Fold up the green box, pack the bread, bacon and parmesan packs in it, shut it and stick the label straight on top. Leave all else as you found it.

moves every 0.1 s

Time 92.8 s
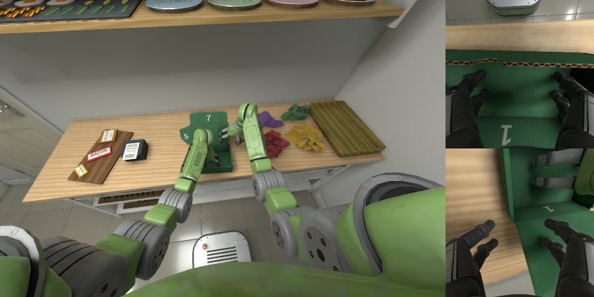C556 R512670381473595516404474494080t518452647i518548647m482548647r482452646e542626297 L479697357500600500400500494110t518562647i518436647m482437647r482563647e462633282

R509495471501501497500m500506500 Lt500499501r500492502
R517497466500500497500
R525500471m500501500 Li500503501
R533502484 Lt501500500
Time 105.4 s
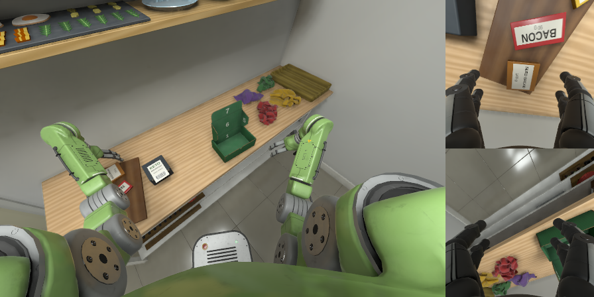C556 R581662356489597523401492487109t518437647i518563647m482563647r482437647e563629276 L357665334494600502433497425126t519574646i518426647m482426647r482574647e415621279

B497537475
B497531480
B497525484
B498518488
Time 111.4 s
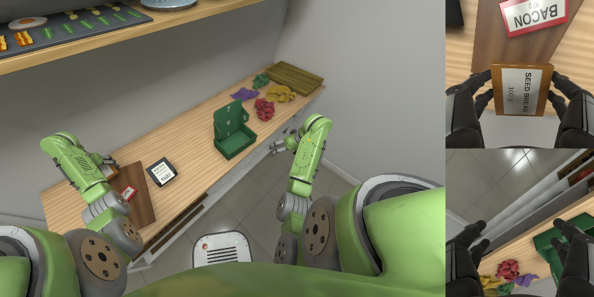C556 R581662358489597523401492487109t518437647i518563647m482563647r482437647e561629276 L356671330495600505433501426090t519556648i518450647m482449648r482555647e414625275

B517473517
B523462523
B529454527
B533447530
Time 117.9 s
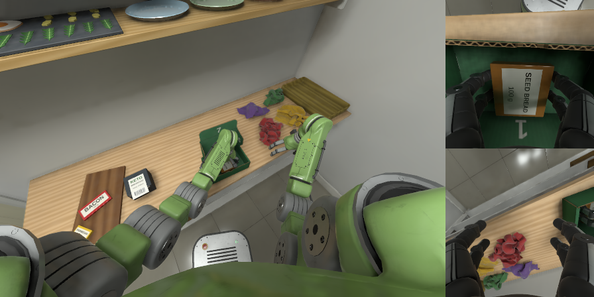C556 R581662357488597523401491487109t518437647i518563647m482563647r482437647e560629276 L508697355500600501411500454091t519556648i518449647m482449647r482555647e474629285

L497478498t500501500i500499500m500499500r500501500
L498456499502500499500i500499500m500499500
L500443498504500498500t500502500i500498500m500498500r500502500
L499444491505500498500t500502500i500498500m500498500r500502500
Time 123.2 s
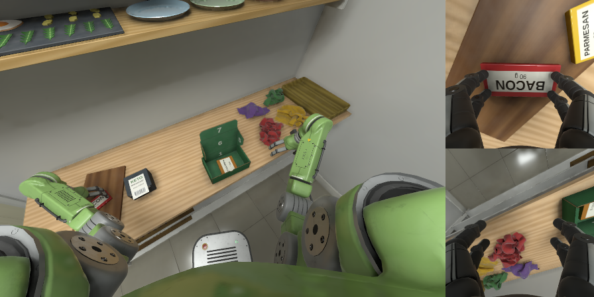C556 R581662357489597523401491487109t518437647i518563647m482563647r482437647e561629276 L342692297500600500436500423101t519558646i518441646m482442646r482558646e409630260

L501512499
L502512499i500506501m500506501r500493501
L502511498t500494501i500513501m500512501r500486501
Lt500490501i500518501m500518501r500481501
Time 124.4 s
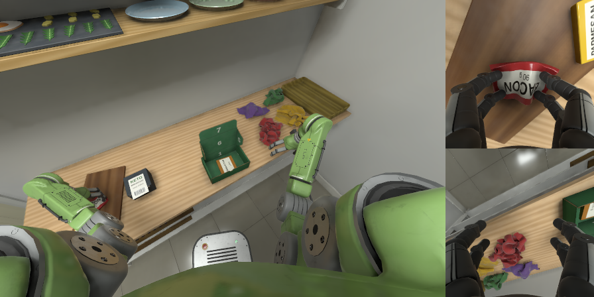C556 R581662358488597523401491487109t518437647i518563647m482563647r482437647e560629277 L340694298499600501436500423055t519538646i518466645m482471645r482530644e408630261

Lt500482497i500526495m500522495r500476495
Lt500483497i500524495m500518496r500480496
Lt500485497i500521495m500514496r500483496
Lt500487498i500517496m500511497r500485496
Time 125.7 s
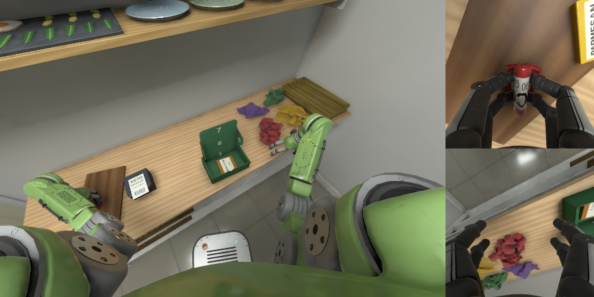C556 R581662358488597523401491487109t518437647i518563647m482563647r482437647e560629277 L340694298499600501436500423005t518514644i518493643m482490644r482510644e408631261

Lm500517493
Lt500489496
Lr500482492
Lm500518493r500481492
Lt500489496
Li500515494
Li500515493m500518492
hold
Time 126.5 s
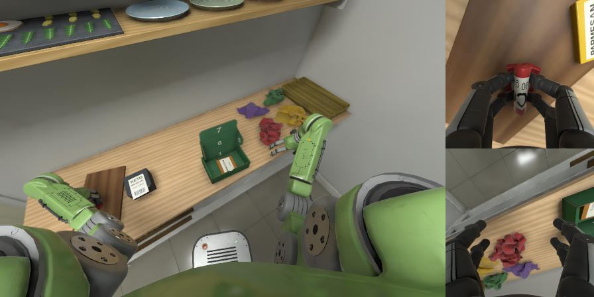C556 R581662358488597523401491487109t518437647i518563647m482563647r482437647e560629277 L340694298499600501436500423005t518513644i518493644m482490644r482510644e408631261

Lt500490496i500513494m500516493r500483492
Lt500491497i500512495m500515494r500484494
Li500511495m500514494r500485494
Lt500492497m500513495
Li500510496r500486494
Lt500493498i500509497m500512496r500487495
Li500508497m500511496
Lt500494498r500488496
Li500507497m500510497r500489496
Lt500495499i500506498m500508498r500491497
Lt500496499i500505499m500507498
Li500504499r500492498
L503509498t500498500i500502500m500505499r500494499
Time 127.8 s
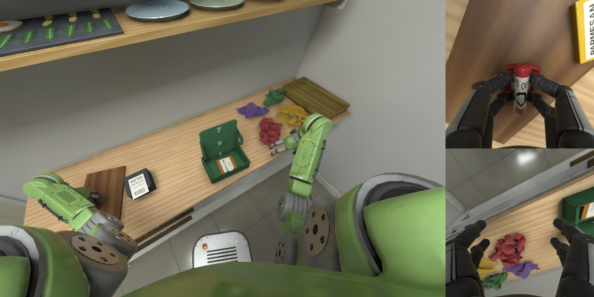C556 R581662358488597523401491487109t518437647i518563647m482563647r482437647e560629277 L340694298499600501436500423006t518514645i518492645m482489645r482510645e408630261

L503505498t500499500i500501500m500503500r500496499
L503500498i500499500m500502500r500497499
L502492498t500499500i500499500m500502500r500497500
L502482498t500499500m500501500r500498500
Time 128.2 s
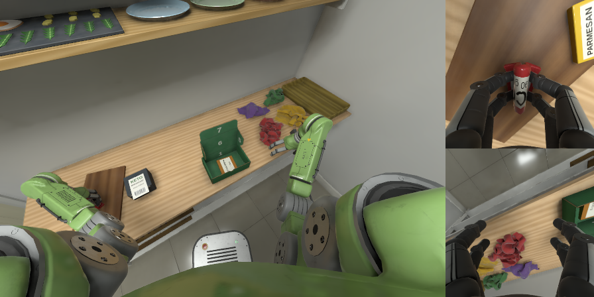C556 R581662358489597523401491487109t518437647i518563647m482563647r482437647e561629276 L341693297500600500436500423011t518516646i518489646m482489646r482511646e409630260

L502470498500500501500t500499500i500501500
L502462499501500503500m500501500
L502471499t500499500i500501500
L501486499501500501500r500498500
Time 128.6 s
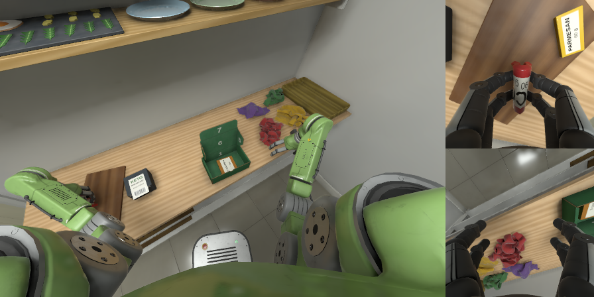C556 R581662357489597523401491487109t518437647i518563647m482563647r482437647e561629276 L342680297497600501436499423013t518516647i518487646m482487647r482512647e410630260

hold
hold
hold
hold
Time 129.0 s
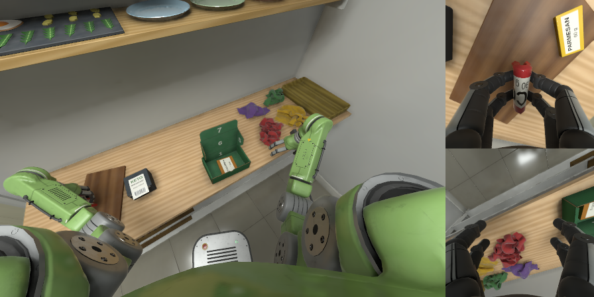C556 R581662357489597523401492487109t518437647i518563647m482563647r482437647e561629276 L342680297497600502436500423014t518517647i518487647m482487647r482512647e411630260

hold
L501499498
hold
hold
hold
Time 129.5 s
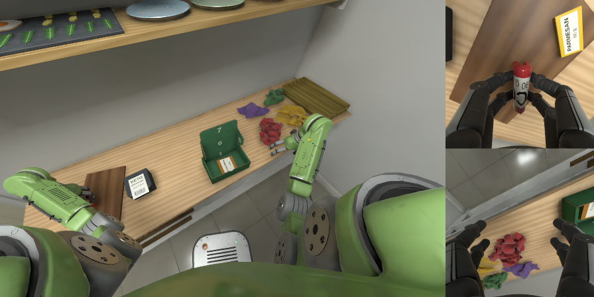C556 R581662357489597523401491487109t518437647i518563647m482563647r482437647e561629276 L341680297497600502436500423014t518517647i518487647m482487647r482512647e410630260

L515486512502501502500
L529473525503502504500
L536465531504503505500
L538467531504503505500
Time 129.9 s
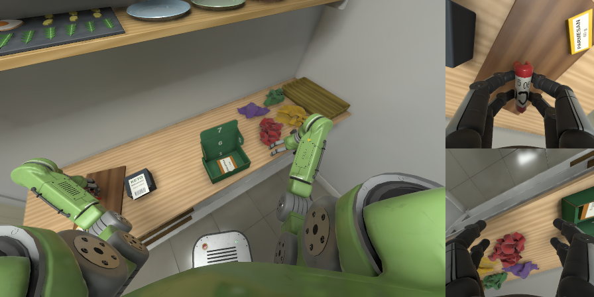C556 R581662357489597523401492487109t518437647i518563647m482563647r482437647e561629276 L350672305493600505434499424014t518517647i518487647m482487647r482512647e417631261

L540475530504504504500
L543484530504504502500
L546493529503504500500
L548498528503504500500
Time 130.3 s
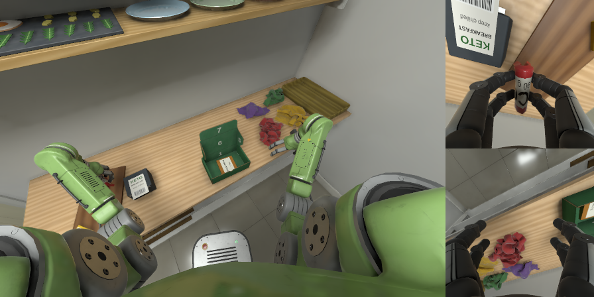C556 R581662357489597523401491487109t518437647i518563647m482563647r482437647e561629276 L367664318488599511431500428014t518517647i518487647m482487647r482512647e425633263

L550500527503504500500
L551499525503504500500
L553499522503504499500
L553499519503504498500
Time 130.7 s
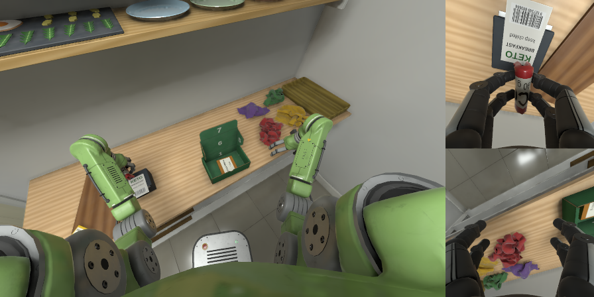C556 R581662357489597523401491487109t518437647i518563647m482563647r482437647e561629276 L388664329489598515427502432014t518517647i518487647m482487647r482512647e435636262

L554500518503504498500
L553500518503505498500
L554502518502505498500
L553502517501504497500
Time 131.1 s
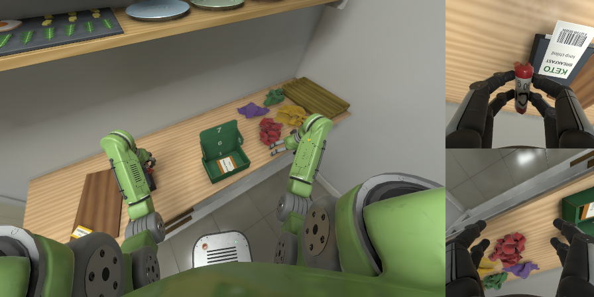C556 R581662357489597523401491487109t518437647i518563647m482563647r482437647e560629276 L411665338492598519423506437014t518517647i518487647m482487647r482512647e442638262

L553502514501504497500
L553502509501504497500
L553502496503504497500
L551501484505504497500
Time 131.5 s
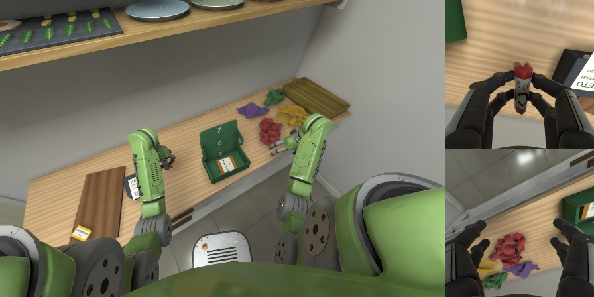C556 R581662357489597523401491487109t518437647i518563647m482563647r482437647e560629276 L433666341496598521420509441014t518517647i518487647m482487647r482512647e448639260

L550501475505505497500
L551500473505505497500
L550498474504505497500
L550497476503504496500
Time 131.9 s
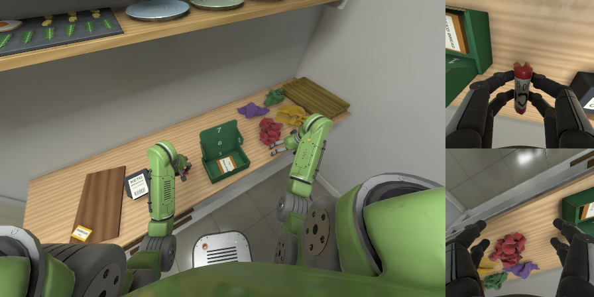C556 R581662357488597523401491487109t518437647i518563647m482563647r482437647e560629276 L452666333500596528417515447014t518517647i518487647m482487647r482512647e452643247

L550497483501504496500
L551497492499505496500
L551498506496505497500
L551500518494504499500
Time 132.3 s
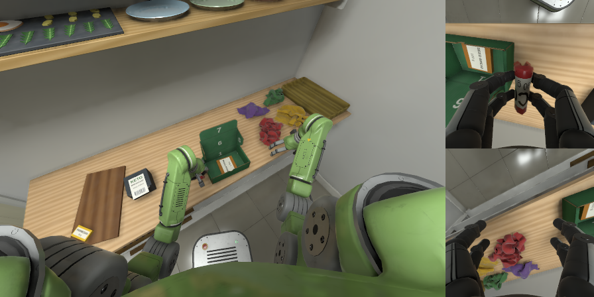C556 R581662358489597523401491487109t518437647i518563647m482563647r482437647e560629277 L476665329506596527414519453014t518517647i518487647m482487647r482512647e454643247

L551501525493504499500
L550501527493504499500
L543501531493504500500
L535500535493503501500
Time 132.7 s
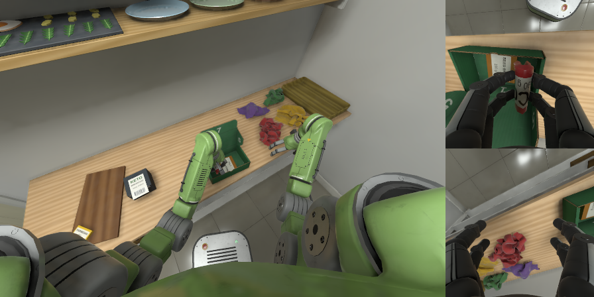C556 R581662357489597523401491487109t518437647i518563647m482563647r482437647e560629276 L496666339507598517411513456014t518517647i518487647m482487647r482512647e464638265

L525500539493501502500
L519502540494500502500
L512511532495500502500
L507521522496500502500
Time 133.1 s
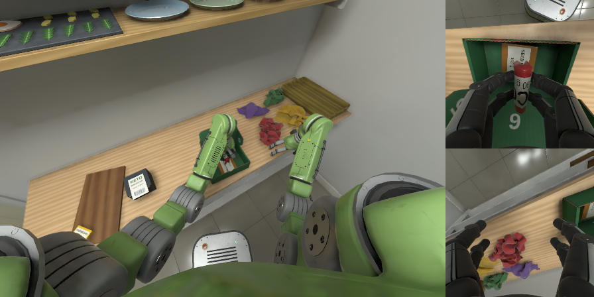C556 R581662357489597523401491487109t518437647i518563647m482563647r482437647e560629276 L505668353503600508411506456014t518517647i518487647m482487647r482512647e472629283

L502531510497500501500
L499534503498500501500
L497530499498500501500
L498522499498500500500
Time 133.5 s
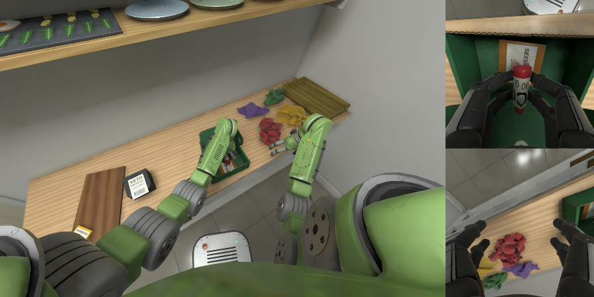C556 R581662357488597523401491487109t518437647i518563647m482563647r482437647e560629275 L506682357500600502410501455014t518517647i518487647m482487647r482512647e474628286

L498511500
L498504500
hold
hold
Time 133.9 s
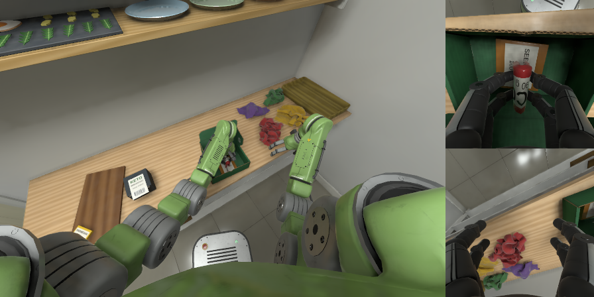C556 R581662357488597523401491487109t518437647i518563647m482563647r482437647e560629275 L506685357501600501411501455014t518517647i518487647m482487647r482512647e474628286

hold
hold
hold
L498498498
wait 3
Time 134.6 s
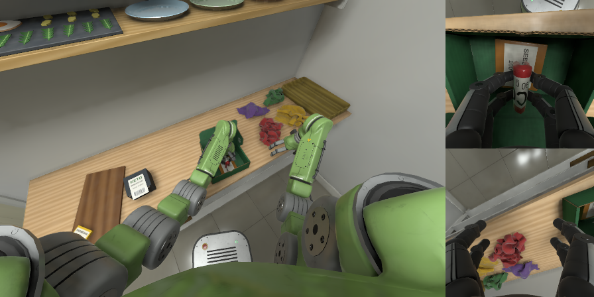C556 R581662357488597523401491487109t518437647i518563647m482563647r482437647e560629276 L506685357501600501410501455014t518517647i518487647m482487647r482512647e473628286

Lt500501499i500499500m500498500r500501499
Lt500513501i500485502m500485502r500515501
Lt500526500i500471501m500471501r500530500
Lt500527499i500470499m500469499r500532499
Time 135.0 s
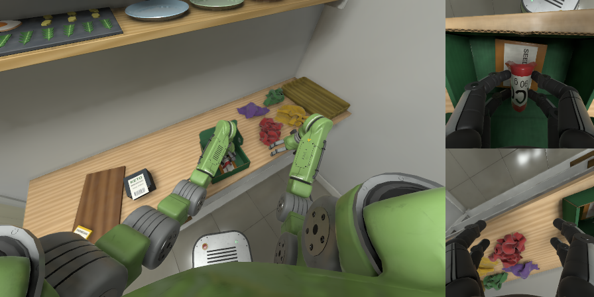C556 R581662357488597523401491487109t518437647i518563647m482563647r482437647e560629276 L506685357501600501410501455041t518530648i518473649m482474648r482526648e473628286

Lt500521498i500475497m500474497r500527497
L499500499t500509499i500488498m500487498r500513498
Lt500502500i500496499m500496499r500504499
Lm500501500r500499500
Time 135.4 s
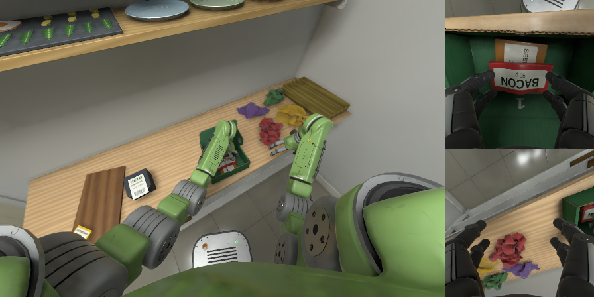C556 R581662357488597523401491487109t518437647i518563647m482563647r482437647e560629276 L506685357501600501410501455082t518549646i518451646m482451646r482550646e474628286

L500487496502500500500
L502465492504500499500
L502457478506504497500
L499469460507510497500
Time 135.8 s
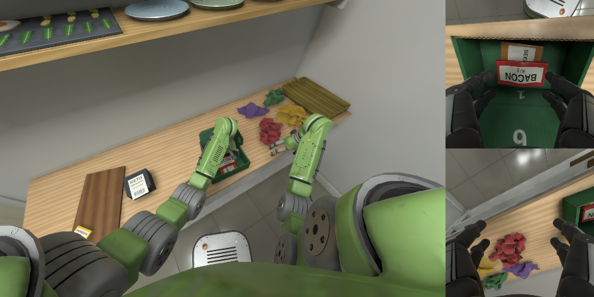C556 R581662357488597523401491487109t518437647i518563647m482563647r482437647e560629275 L506674353503600506410505457081t518548647i518451646m482452646r482549646e472630281

L491484448507514498500
L482490449507516499500
L471494456507517501500
L460498465507517503500
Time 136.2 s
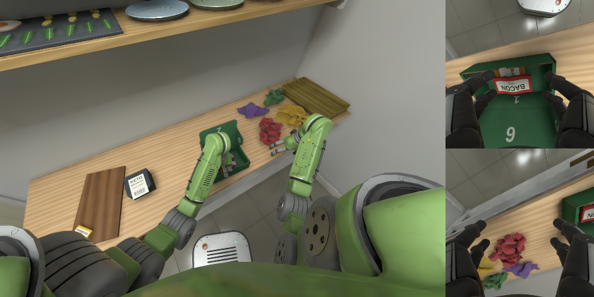C556 R581662357488597523401491487109t518437647i518563647m482563647r482437647e560629276 L500669335507598517403511479081t518548647i518451646m482452646r482549646e464639262

L452500471508517504500
L448501473508517504500
L447501475507516505500
L447501480506516506500
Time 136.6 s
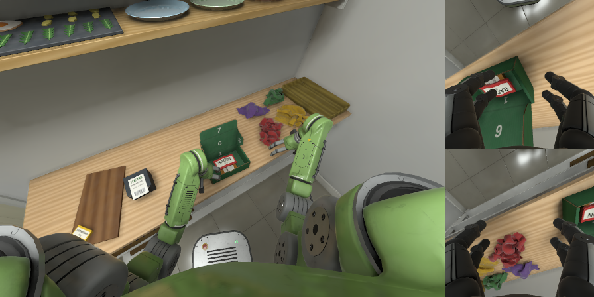C556 R581662357488597523401491487109t518437647i518563647m482563647r482437647e560629276 L480669324507596526400507503081t518548647i518451646m482452646r482549646e453643242

L448502491505516507500
L448503505502516508500
L448504517500516510500
L448504523498516510500
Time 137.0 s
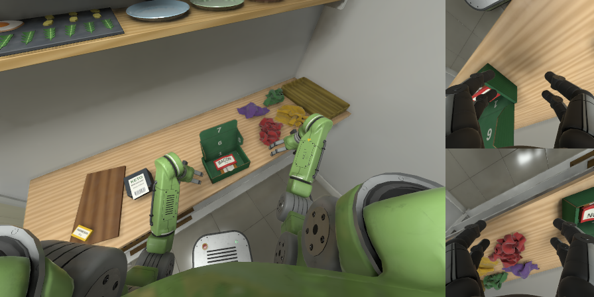C556 R581662358488597523401491487109t518437647i518563647m482563647r482437647e560629277 L459670325504596528404496526081t518548647i518451646m482452646r482549646e452643239

L448504525496516509500
L447503524495516508500
L446502522494516508500
L446501520494516507500
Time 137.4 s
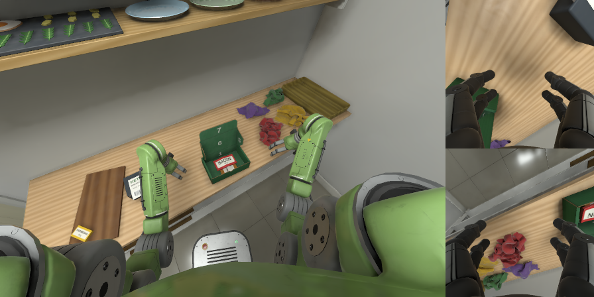C556 R581662357488597523401491487109t518437647i518563647m482563647r482437647e560629276 L437671335499598521413489548081t518548647i518451646m482452646r482549646e449640251

L446501513495516507500
L446500502496516507500
L447500491497516507500
L447499482498517506500
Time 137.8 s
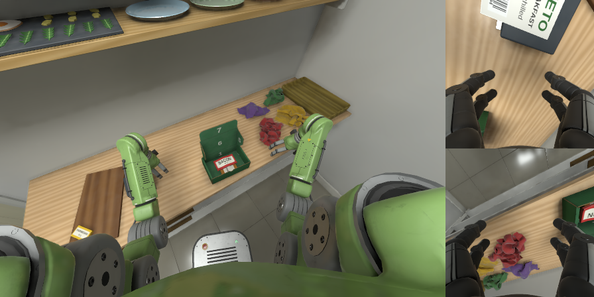C556 R581662357488597523401491487109t518437647i518563647m482563647r482437647e560629276 L418672337495599516426486566081t518548647i518451646m482452646r482549646e444637259

L448500476498517506500
L449500474498516506500
L451500471497516505500
L453499467497516505500
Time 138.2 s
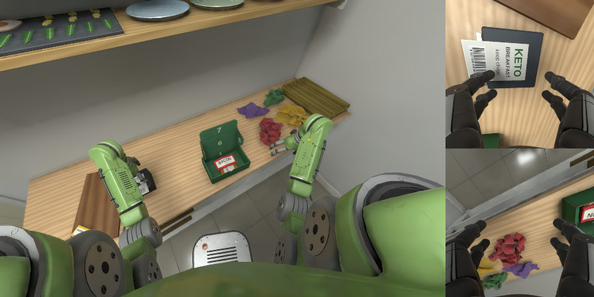C556 R581662357488597523401491487109t518437647i518563647m482563647r482437647e560629276 L394672326492599514447484583081t518548647i518451646m482452646r482549646e439636257

L455500464496517505500
L456500463496517505500
L458502462496516504500
L459505460495516502500
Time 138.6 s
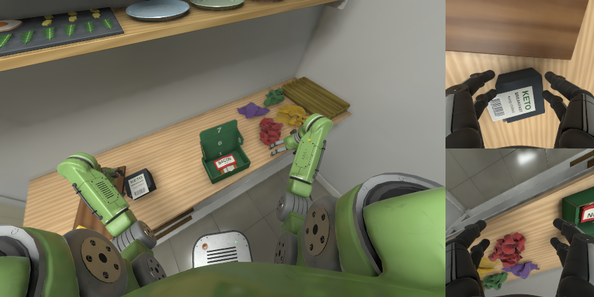C556 R581662357488597523401491487109t518437647i518563647m482563647r482437647e561629276 L378672313489599512467485593081t518548647i518451646m482452646r482549646e435634253

L461507459495517500500
L462508459494517499500
L463511457494516499500
L464511457494516499500
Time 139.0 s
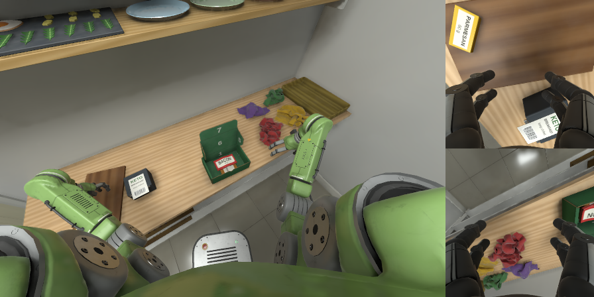C556 R581662357488597523401491487109t518437647i518563647m482563647r482437647e561629276 L360676294493600506493493600081t518548647i518451646m482452646r482549646e428632252

L467511455495517498500
L469510454496517498500
L471511452497516498500
L472512451498516499500
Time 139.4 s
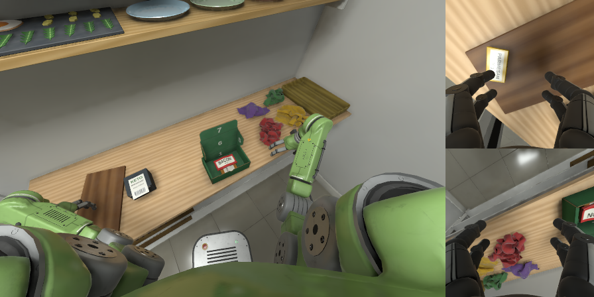C556 R581662357488597523401491487109t518437647i518563647m482563647r482437647e561629276 L347681275498600502517499599081t518548647i518451646m482452646r482549646e420629249

L479509462498513499500
L490504480
hold
hold
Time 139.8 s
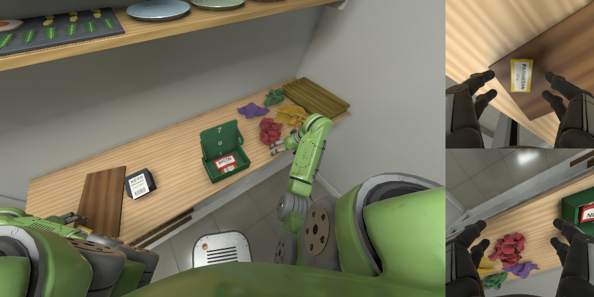C556 R581662358489597523401491487109t518437647i518563647m482563647r482437647e561629277 L341684265499600500528500596081t518548647i518451646m482452646r482549646e416628247

hold
L501499500
hold
L501500500
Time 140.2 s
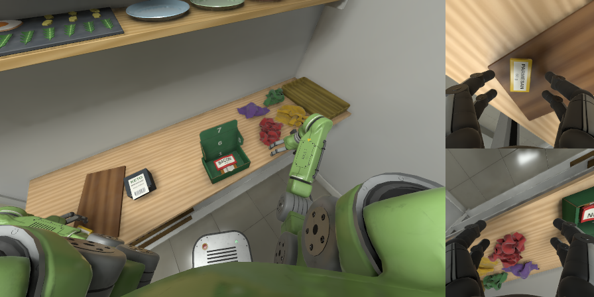C556 R581662357489597523401491487109t518437647i518563647m482563647r482437647e561629276 L341684265499600500528500596081t518548647i518451646m482452646r482549646e416628246

L502500500500501500500
hold
hold
hold
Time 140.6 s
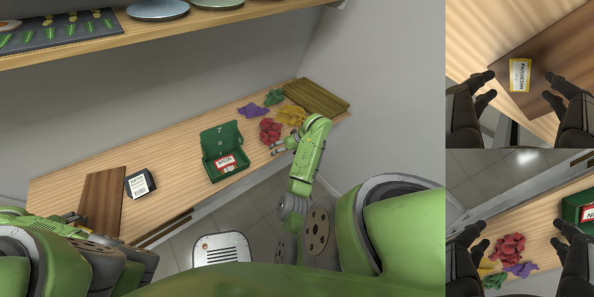C556 R581662357489597523401491487109t518437647i518563647m482563647r482437647e561629276 L342684266499600500529500596081t518548647i518451646m482452646r482549646e417628246

L502511499t500495500i500506500m500506500r500494500
L502523500500501499500t500489500i500512500m500512500r500488500
L502526500t500489500i500513500m500513500r500487500
L501520500t500491500i500512500m500512500r500488500
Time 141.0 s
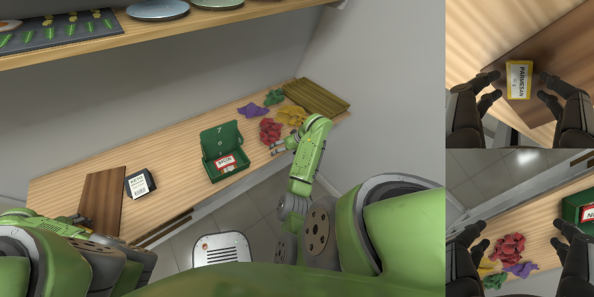C556 R581662357489597523401491487109t518437647i518563647m482563647r482437647e561629276 L342692266500600500530500596059t518538647i518463646m482463646r482537646e416630247

L501514499t500489500i500512500m500512500r500488500
L501507499t500498500i500503500m500503500r500497500
Lt500494499i500508499m500508499r500492499
Lt500491498i500514497m500514497r500486497
